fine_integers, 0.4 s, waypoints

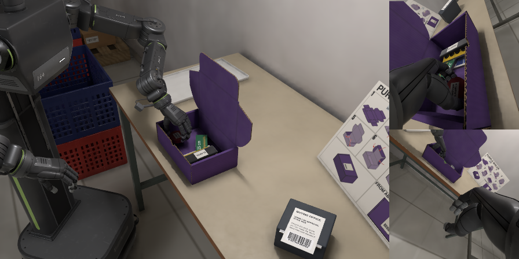R 360 -361 148, 7 5 -100, 76 64 9, 26, tips 13 20 104, 18 59 106, 4 58 105, -11 59 102, -23 61 92. L 522 33 41, 2 0 -100, -97 25 -2, 48, tips 13 -7 105, 18 -67 105, 3 -70 106, -11 -65 102, -23 -64 92. Base. Camera 882 -871 802, -25 76 -60, 96 29 -3
35955,-36085,14831,13096,28042,1246,2630,1290,1985,10403,1771,5904,10568,366,5845,10521,-1084,5931,10216,-2255,6089,9192,52176,3252,4061,-19125,24768,-241,4826,1315,-743,10458,1769,-6692,10519,321,-6967,10556,-1080,-6506,10228,-2316,-6412,9180,0,0,0

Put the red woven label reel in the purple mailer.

35910,-36012,14881,13017,28061,1205,2538,1286,2039,10402,1769,5853,10519,369,5797,10506,-1082,5937,10213,-2261,6023,9186,52099,3282,1484,-19118,24738,-304,3421,1278,-2946,10159,1767,-5483,10348,310,-6136,10427,-1074,-6243,10138,-2321,-6397,9181,-6,69,-8
